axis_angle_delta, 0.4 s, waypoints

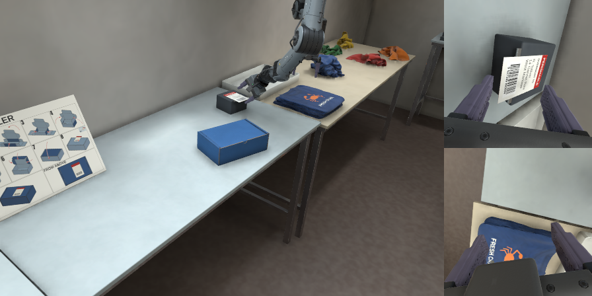R 22 13 232, 0 0 -100, 100 -3 0, 94. L 298 61 107, 57 -41 -71, 57 -41 71, 70. Base. Camera 102 1801 818, 14 -85 -51, -98 -20 5

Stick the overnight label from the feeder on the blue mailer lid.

right position: 0.0 0.0 0.0
left position: 0.8 -0.4 -0.8; rotation: 0.84 0.40 0.37 0.1
base: 0.0 0.0 0.0
